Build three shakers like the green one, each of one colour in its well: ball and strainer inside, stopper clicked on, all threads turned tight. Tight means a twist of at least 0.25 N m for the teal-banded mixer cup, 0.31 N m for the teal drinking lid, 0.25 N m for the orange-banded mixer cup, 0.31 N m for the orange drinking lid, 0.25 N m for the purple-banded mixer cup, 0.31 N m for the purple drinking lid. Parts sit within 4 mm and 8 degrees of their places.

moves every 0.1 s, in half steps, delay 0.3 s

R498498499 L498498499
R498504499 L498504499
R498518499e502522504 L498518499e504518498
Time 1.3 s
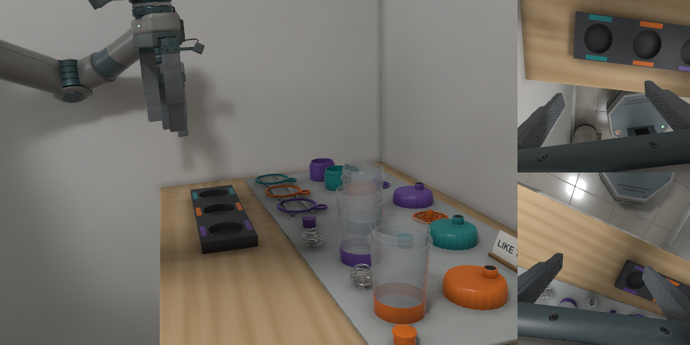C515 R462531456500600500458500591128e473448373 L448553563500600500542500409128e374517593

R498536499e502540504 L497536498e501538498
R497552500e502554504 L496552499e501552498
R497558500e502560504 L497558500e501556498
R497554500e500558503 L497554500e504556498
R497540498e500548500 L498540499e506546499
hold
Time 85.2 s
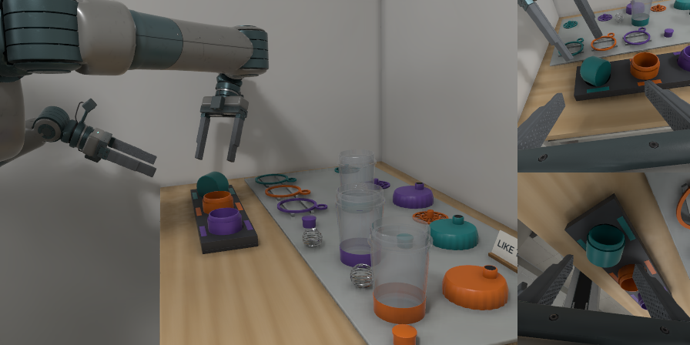C515 R470576576476588460585500448096e496504519 L432574561585550515518500402128e294565557

R495564491
R496552495
R498536496
R498524496500500500500
R500518497
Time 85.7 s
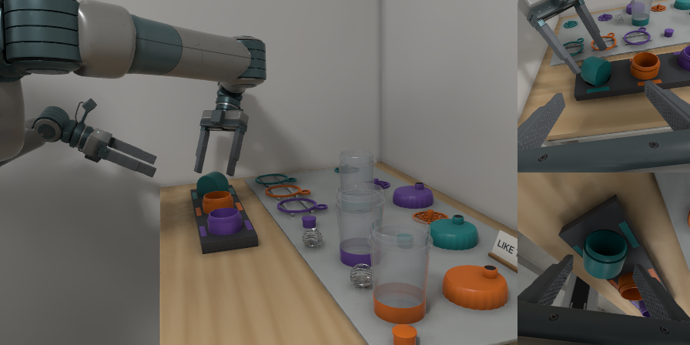C515 R468587574475587457586500449096e494511520 L432574561585550515518500402128e294565558

R500518497
R498518499
R498518499
R498516499
R498514499
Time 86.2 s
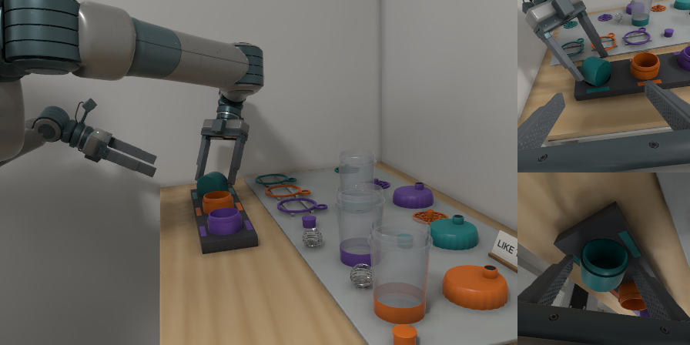C515 R468592574475586457586500449096e493513520 L432574561585550515518500402128e294565558

R497510498
R497504498500500500474
hold
hold
hold
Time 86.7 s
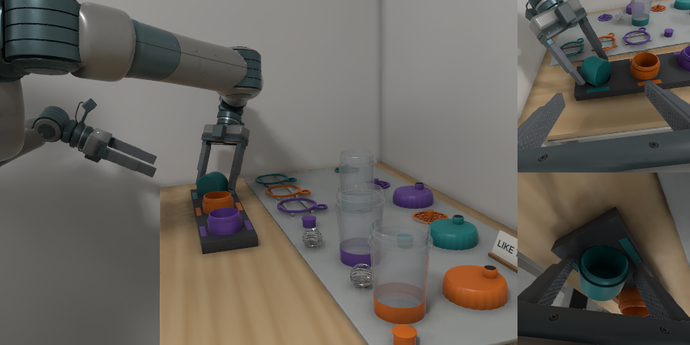C515 R468595574475586457586500449091e492515521 L432574561585550515518500402128e294565558

R500494497
R500480497
R500462497501498498500
R498442499509488495500
R497432500523474490500
R497446500539454485500
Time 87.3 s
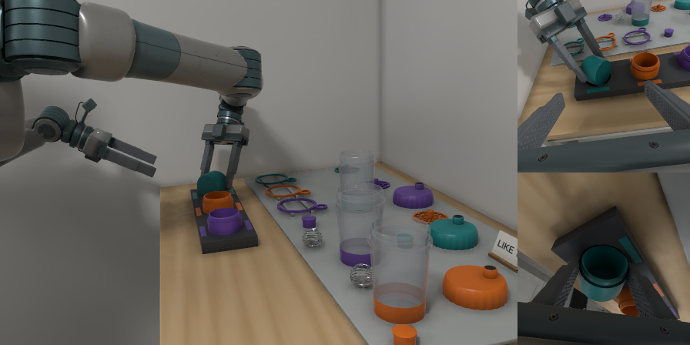C515 R468594574475586457586500449073e492515521 L432574561585550515518500402128e294565558

R496466499553436483500
R494484501567424486500
R492488501575418492500
R490490500579416503500
R488488499577414512500
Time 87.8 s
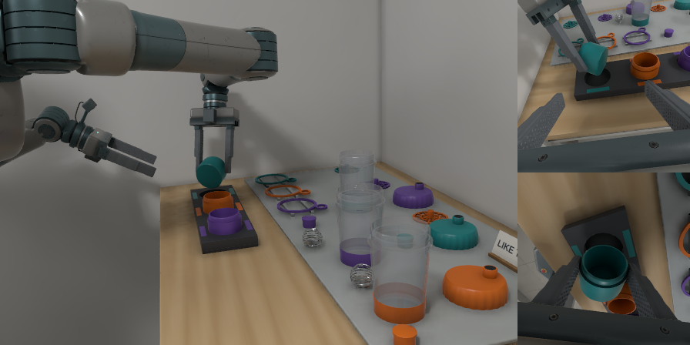C515 R468584575493596474597500475073e501506514 L432574561585550515517500402128e294565557

R488490496574414522500e581518353
R488490493571416530500
R491492493561424535500
R494494495551434535500
R497494498543444533500
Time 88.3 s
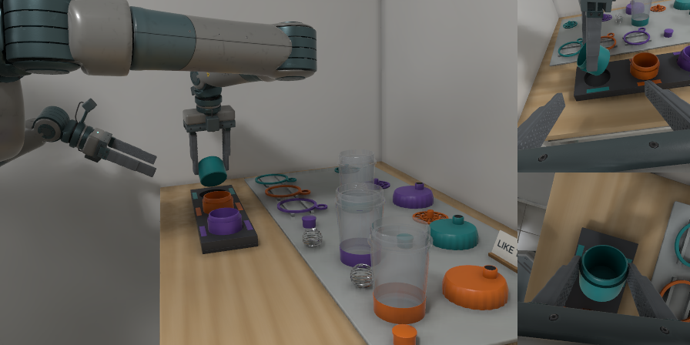C515 R466583575485594529591501542073e521506484 L432574561585550515517500402128e294565558

R498496499537450534500e505554441
R498498499531452535500e492578461
R500500497529452538500e479598478
R498502496528450539500e466610499
R498506496525454537500
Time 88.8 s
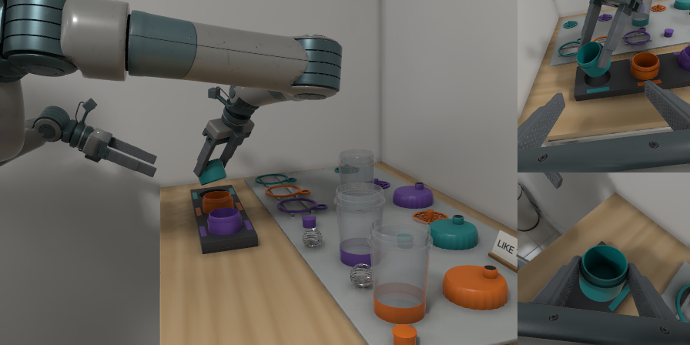C515 R466583574448575542564502577073e525515466 L432574561585550515518500402128e294565558

R496514495521458534500
R495512496514472524500
R495508496509484515500
hold
hold
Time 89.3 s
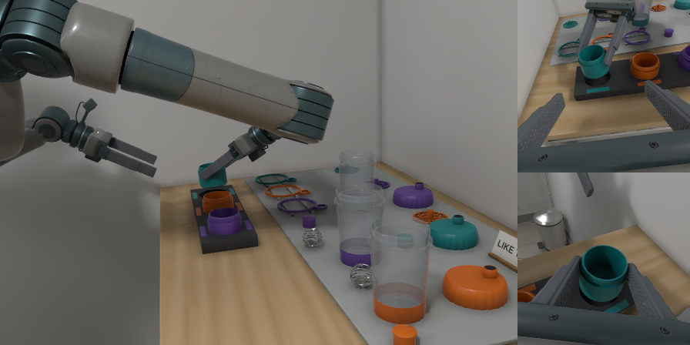C515 R466585573422554532539501592073e519531467 L432574561585550515518500402128e294565558

hold
hold
R497510500498500499500
R496522499
R496534499
R497540498
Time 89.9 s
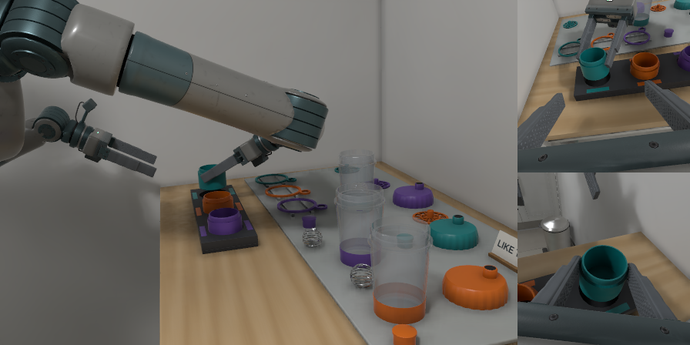C515 R466585573418549530535500594073e517535469 L432574561585550515518500402128e294565558

R497538498
R497534498
R498520499
R498510499
hold
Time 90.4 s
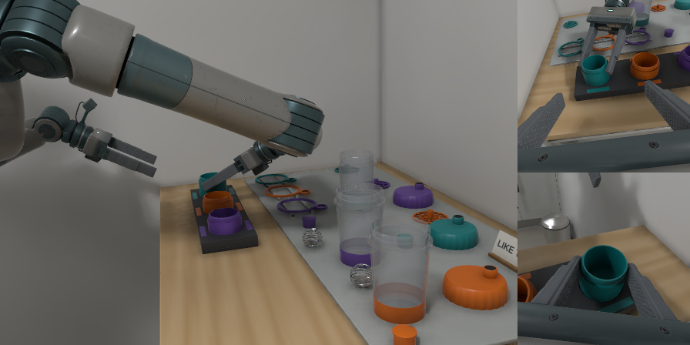C515 R466593573418550529534501594073e515538471 L432574561585550515518500402128e294565558

hold
R497500498500500500519
hold
hold
hold
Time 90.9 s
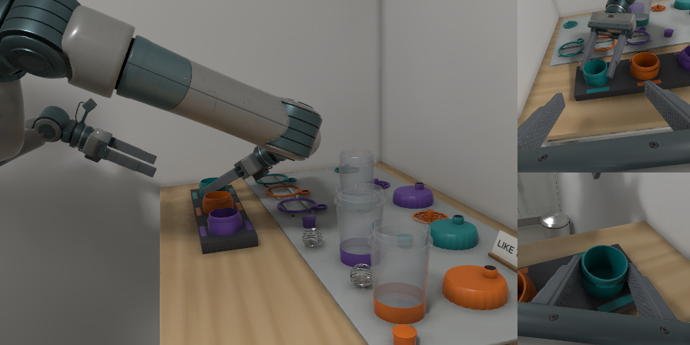C515 R466595573419550530534500594073e514539471 L432574561585550515518500402128e294565558

R497486500
R497468500
R512444494499500494500
R539420482497500485500
R576414468491498473500
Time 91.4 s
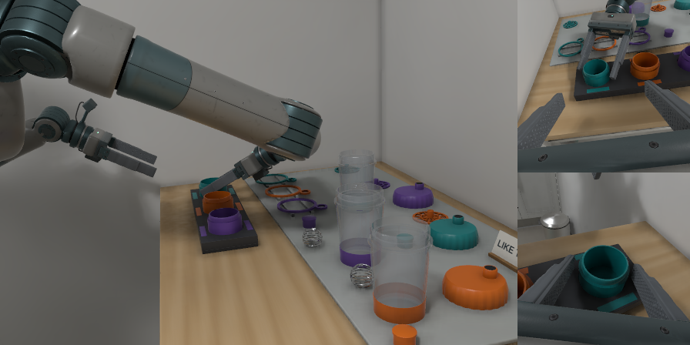C515 R466594573418550530534501594092e514539471 L432574561585550515518500402128e294565558

R611426452487496462500
R638440443484496455512
R655452438484496452500
R660456434482496451500
R663458434484496449500
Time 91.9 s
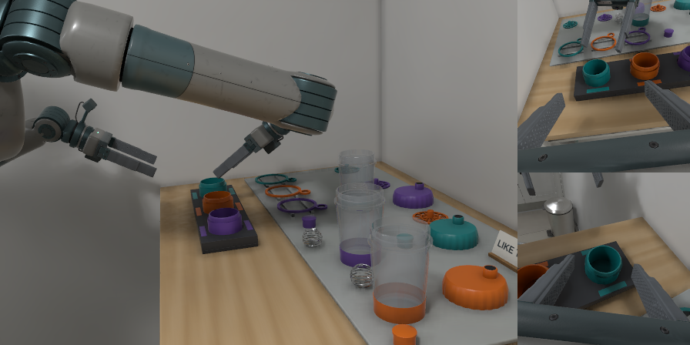C515 R479580568427564526533500594092e521527467 L432574561585550515517500402128e294565558

R664458432484496449500
R664458432484496449500
R666458434484496449500
R666458434485496448500e510446490
R666460434485496448500
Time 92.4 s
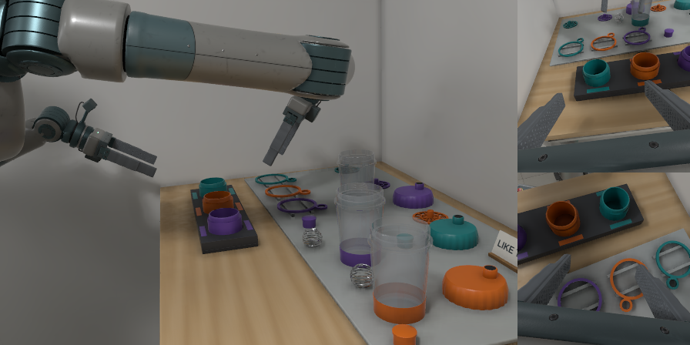C515 R513572554454587515531500595104e527512460 L432574561585550515518500402128e294565558

R662460436485496448500
R640464444486498456500
R607470457489498466500
R568480472493498477500
R532490485
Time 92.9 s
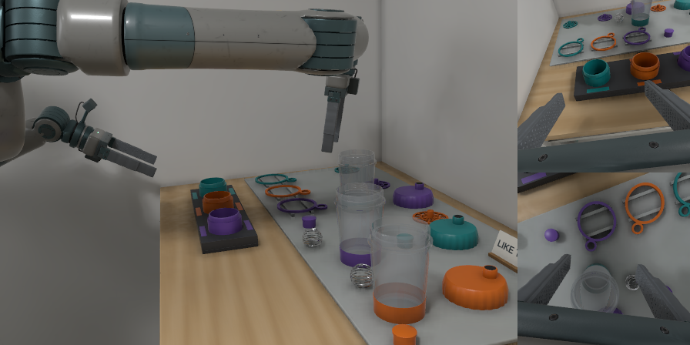C515 R547564540487599504529500596104e529501456 L432574561585550515518500402128e294565558

hold
hold
R498496499
hold
hold
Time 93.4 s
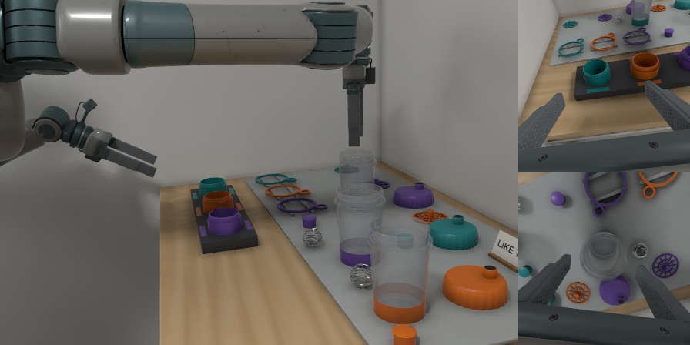C515 R559561535500600500528500596104e529498455 L432574561585550515518500402128e294565558

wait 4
R496516499
R496536499
R496554499
R497556498
R497542498
R497524498
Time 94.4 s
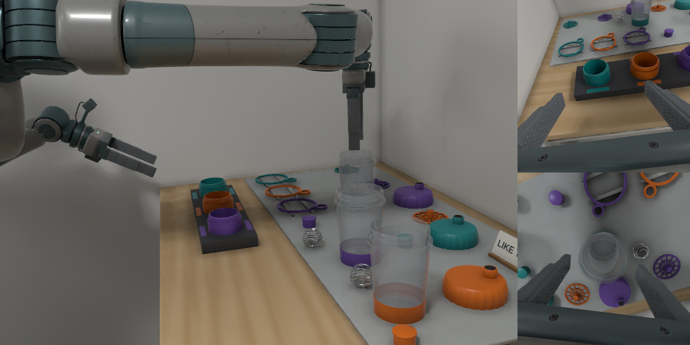C515 R559564536500600500528500596104e529499455 L432574561585550515518500402128e294565558

R496510499
R496502499500500500460
R496498499500500500460
R497498498500500500460
R497498498500500500490
